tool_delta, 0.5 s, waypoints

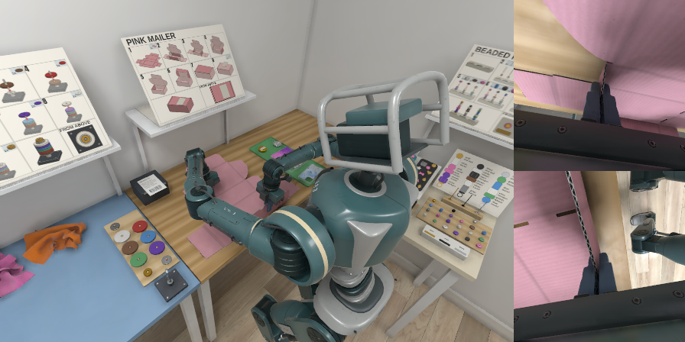R 90 816 724, -1 100 -2, 70 -1 -71, 3. L -142 816 747, 32 89 -32, 71 0 70, 2. Base. Camera 1663, 3 65 76, 100 -5 0

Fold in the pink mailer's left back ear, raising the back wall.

R500499503500501500497 L492502500500515500498 B500500500
